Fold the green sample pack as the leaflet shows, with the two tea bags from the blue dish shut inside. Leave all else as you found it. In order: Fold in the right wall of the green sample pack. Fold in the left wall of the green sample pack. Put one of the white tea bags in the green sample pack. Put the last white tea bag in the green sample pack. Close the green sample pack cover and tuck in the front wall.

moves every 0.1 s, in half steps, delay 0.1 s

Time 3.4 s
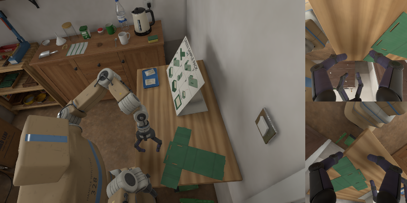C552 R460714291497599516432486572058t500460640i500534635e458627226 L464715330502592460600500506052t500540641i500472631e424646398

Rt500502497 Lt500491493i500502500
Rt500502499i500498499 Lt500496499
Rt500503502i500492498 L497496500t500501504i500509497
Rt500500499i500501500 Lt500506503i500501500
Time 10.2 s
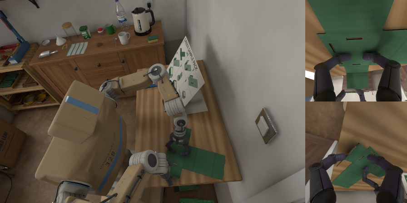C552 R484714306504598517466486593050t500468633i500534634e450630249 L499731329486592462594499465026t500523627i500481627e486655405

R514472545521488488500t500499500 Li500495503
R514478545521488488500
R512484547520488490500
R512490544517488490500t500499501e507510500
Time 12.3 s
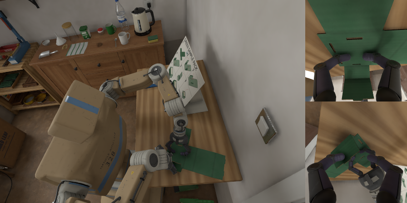C552 R487711315509595530454477586053t500464633i500534634e453634247 L499731329486592462594499465027t500523627i500480628e486655405

R489548444476496515500t500501499
R494540461482490511500
R498534473486488509500t500500501
R500532477486488509500t500500501
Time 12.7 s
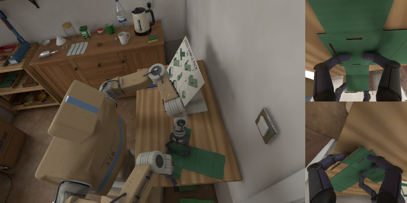C552 R485721304499599515452487587052t500466632i500534634e454635250 L499731329486592462594499465027t500523627i500480628e486655405

R500532477486488505500
R501532478488488499500
R500526483488492493500
R497518490486494489500
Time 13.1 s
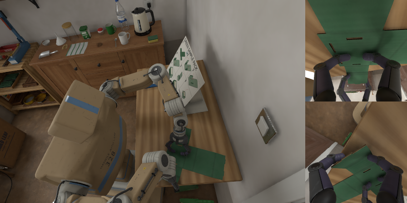C552 R486728299496600505445493583053t500465634i500535634e457638254 L499731329486592462594499465027t500523627i500480628e486655405

R496510495484496488500
R495508496482498487500
R496508495481500488500i500498502
R498508496480500487500t500500499i500498503
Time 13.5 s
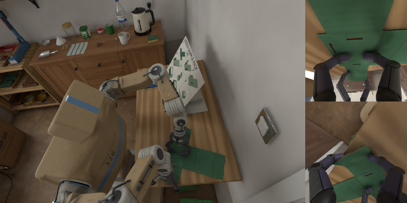C552 R486730299504600495443506582055t500465634i500536631e457637259 L499731329486591462594499465027t500523628i500480628e486655405

R497508498478498486500i500498504
R498506499479492484500
R501504498479490484500i500498505
R501504498480488483500t500501500i500499506
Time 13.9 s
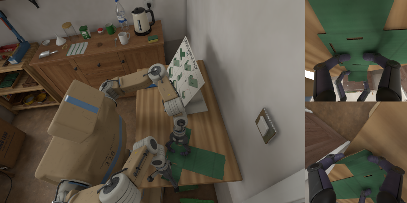C552 R486729299513598483442522579054t500464633i500534631e456635267 L499731329486591462594499465027t500523628i500480628e486655405

R504504498482486484500i500499507
R504504498482484487500t500502500
R504504498484482488500i500500507
R505506496485480486500
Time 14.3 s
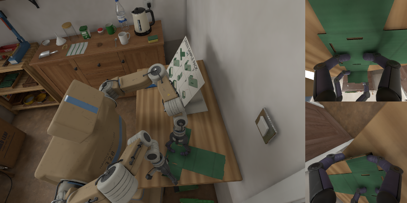C552 R486728300523594475436534569052t500465634i500533632e454633274 L499731329486591462594499465027t500523628i500480628e486655405

R507506498487478488500t500501499i500502506
R506508499492476491500
R503508502495476494500i500504506
R504508505495478494500i500505505
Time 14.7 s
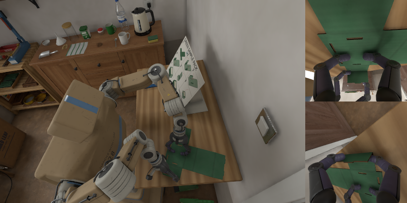C552 R487727301532592475428540556049t500466633i500531634e453632277 L499731329486591462594499465027t500523628i500479628e486655405

R501506508502482501500i500507505
R498506513509486512500i500508505
R494504518511490518500i500510504
R488502519513490520500i500512503e504504481
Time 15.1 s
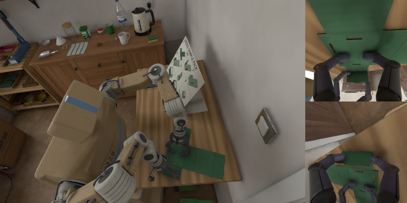C552 R487727303529594482420534549047t500465633i500528635e453631274 L499731329486592462594499465027t500523628i500479628e486655405

R487502518513490520500t500501499i500513502
R486500515511492518500i500511501
R488500513512490521500
R493498510512488524500t500502499i500498497
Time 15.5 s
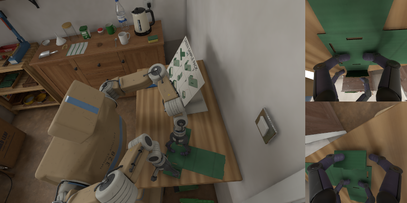C552 R485727306516598491413519546059t500465632i500540637e454632269 L499731329486592462594499465027t500523628i500479628e486655405

R496498509512486524500i500494497
R497500508512486524500t500502500i500494497
R495502504510488523500
R494506498510492523500t500501501
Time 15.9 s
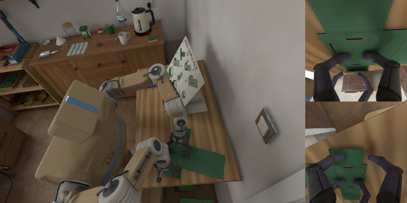C552 R484728308500600500408500538053t500467631i500536634e456634265 L499731329486592462594499465027t500523628i500479628e486655405

R494506495508496516500t500500502
R495502496504498508500
Rt500499503
hold
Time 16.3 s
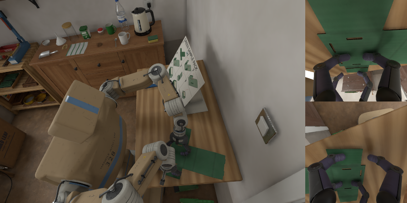C552 R483728307490599503407490535052t500466632i500535634e457637264 L499731329486592462594499465027t500523628i500479628e486655405

Rt500499502
hold
Rt500499501
hold
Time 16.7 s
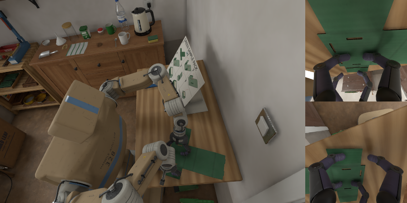C552 R483728307490599503407490535053t500466633i500535634e457637264 L499731329486591462594499465027t500523628i500479628e486655405

Rt500499500
R497496500500500497500t500510497i500489497
R495484496493500490500t500511497i500487496
R494476491492500484500i500489497
R498480486495498484500t500508500i500494499
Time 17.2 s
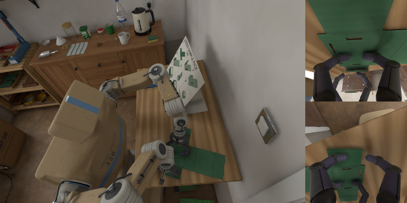C552 R483727307494600501407494535038t500473631i500528632e456635264 L499731329486591462594499465027t500523628i500479628e486655405

R504492475501496486500t500505500i500495500
R507504460507496488500t500502499i500497499
R510514457509496492500t500506496i500487493
R506524475510498497500t500512493i500478487
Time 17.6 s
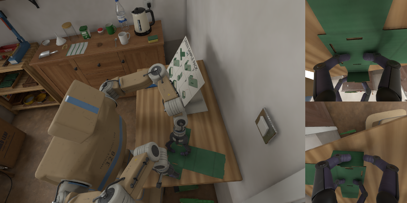C552 R484725302505600501406504533027t500481630i500524632e454632258 L499731329486591462594499465028t500524628i500479628e486655405

R501526496509502502500t500515492i500477486
R499522504509504502500t500495503i500506505
R500516510509504502500t500490506
R502506517513502500500
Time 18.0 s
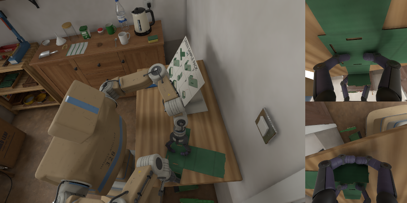C552 R485731299505600508406502534000t500490624i500505622e455637251 L499731329486591462594499465028t500524628i500479628e486655405

R506498519512500497500e500506493
R504496518506500495500
R504494518503504492500t500499501i500502501
R504486515501508488500i500502501
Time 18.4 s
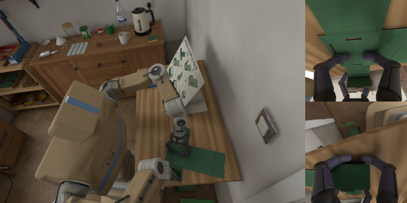C552 R486732302507599515406502535020t500481630i500518630e456638249 L499731329486592462594499465028t500524628i500479628e486655405

R503480512499508484500i500501500
R502480511496510479500
R500480510494512475500i500499500
R500480510494512475500
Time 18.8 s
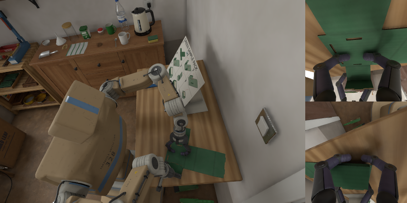C552 R488729305519597513410512541022t500481630i500519631e454635251 L499731329486592462594499465028t500524628i500479628e486655405

R501480508495508474500
R501484506493500472500
R500486507492496474500
R500488507492494474500
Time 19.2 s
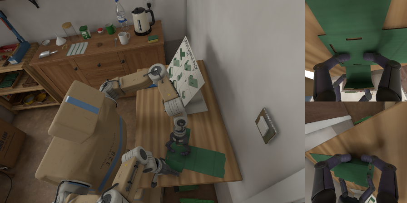C552 R489725306538592508416531545022t500481630i500519631e453631257 L499731329486592462594499465028t500524628i500479628e486655405

R500488507494494475500
R501488506495494474500
R499490504496494479500
R499494502497496488500
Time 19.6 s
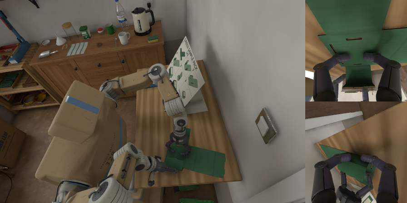C552 R490723308555584506422548540022t500481630i500519631e451628264 L499731329486592462594499465028t500524628i500479628e486655405

Rt500501499i500500499
hold
hold
R499494502496492489500e496494519
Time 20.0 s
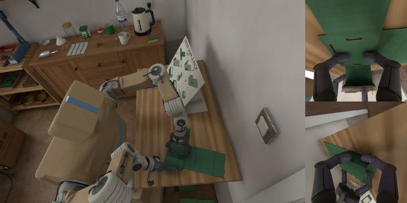C552 R490722308559580505424553537021t500481630i500519630e451628267 L499731329486592462594499465028t500524628i500479628e486655405

R501490506492484477500i500499500
R500488507490480470500
R501488508490478473500
R501490508492474481500t500500501
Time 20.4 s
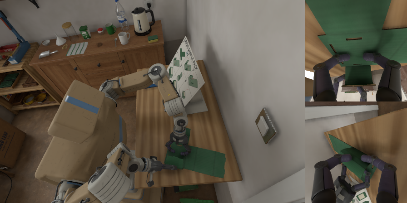C552 R491720309571570509430567525021t500481629i500519630e450627273 L499731329486591462594499465028t500524628i500479628e486655405

R501492508493470490500
R501492508492470494500
R503492510492470494500
R502494511492470497500
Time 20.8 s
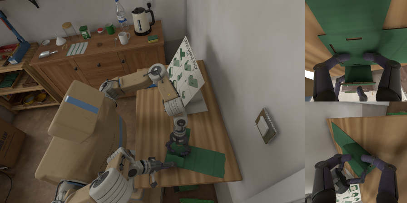C552 R492719311573566520432573506021t500481630i500519631e451628270 L499731329486592462594499465028t500524628i500479628e486655405

R500494510493474500500
R500494510494474501500
R500494510493476502500
R502496511488480506500
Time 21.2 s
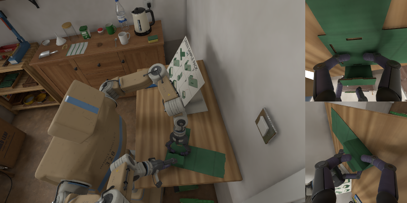C552 R492718314568567531433573489021t500481630i500519631e453632256 L499731329486592462594499465028t500524628i500479628e486655405

R502500514483486512500
R500502513484498515500
R498502506488506516500
R498504503491510516500
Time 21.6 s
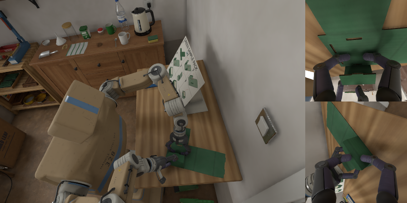C552 R493719316560575527428565477020t500481630i500518630e453632254 L499731329486592462594499465028t500524628i500479628e486655405

R500504500490510517500e496492525
R499506502489502522500
R499510502489492524500
R500512500489490524500t500501500i500501501
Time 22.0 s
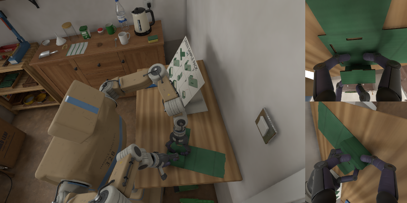C552 R492719316549585519419553475022t500480630i500518630e452630258 L499731329486591462594499465028t500524628i500479628e486655405

R498514499489492522500
R498514499490498513500
R498514496494506505500t500503501
R496510495497516500500
